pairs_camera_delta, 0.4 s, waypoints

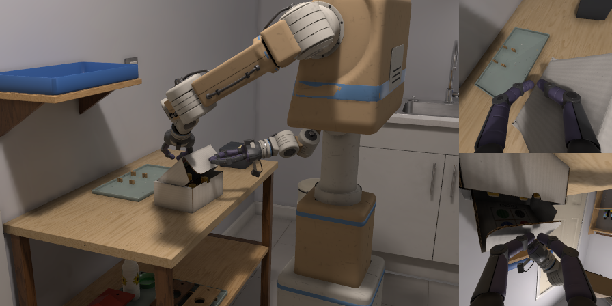R -47 22 1508, -97 21 -13, 19 27 -94, 3, tips 0 -10 146, 0 10 146. L -172 12 1561, -19 49 85, 98 15 13, 4, tips 0 11 147, 0 -10 146. Base. Camera 574, 0 -96 -27

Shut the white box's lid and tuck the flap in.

R: position x=-8 y=+25 z=+12 rotation rx=-1.1 ry=-1.7 rz=+5.6 grip=+1 thumb thumb_x=+0 thumb_y=-2 thumb_z=+0 index index_x=+0 index_y=+0 index_z=+0 | L: position x=+6 y=+6 z=-2 rotation rx=-0.3 ry=-0.3 rz=+0.1 grip=+1 thumb thumb_x=+0 thumb_y=+1 thumb_z=-1 index index_x=+0 index_y=+0 index_z=+0 | base forward=+0 left=+0 turn_left=+0.0
